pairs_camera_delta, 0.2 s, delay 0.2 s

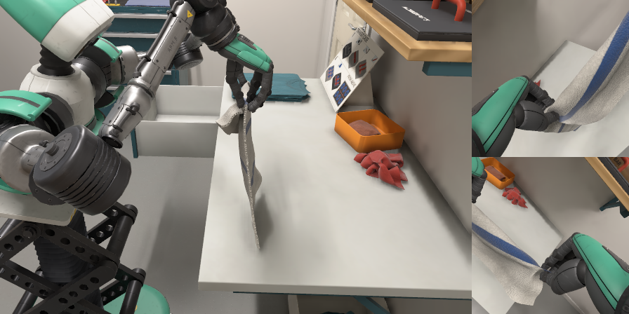R 25 -109 807, -2 86 51, 97 -11 22, 0, tips 18 33 124, 22 49 125, 3 47 126, -13 47 122, -28 49 109. L 33 -171 1041, -1 86 51, -96 -14 23, 0, tips 16 -39 125, 22 -53 126, 3 -49 127, -12 -47 122, -27 -49 109. Base. Camera 1520, 2 -86 -51

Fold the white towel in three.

R: position x=+63 y=+54 z=+32 rotation rx=+0.0 ry=-0.3 rz=+0.4 grip=-1 thumb thumb_x=+4 thumb_y=+43 thumb_z=-24 index index_x=-4 index_y=-26 index_z=-14 middle middle_x=+2 middle_y=-12 middle_z=-7 ring ring_x=+0 ring_y=+1 ring_z=+0 little little_x=+0 little_y=+1 little_z=+0 | L: position x=+64 y=+58 z=+34 rotation rx=+0.0 ry=-0.2 rz=+0.5 thumb thumb_x=+5 thumb_y=-46 thumb_z=-28 index index_x=-4 index_y=+25 index_z=-13 middle middle_x=+3 middle_y=+15 middle_z=-9 ring ring_x=+0 ring_y=+0 ring_z=+0 little little_x=+0 little_y=-1 little_z=+0 | base forward=+0 left=+0 turn_left=+0.0
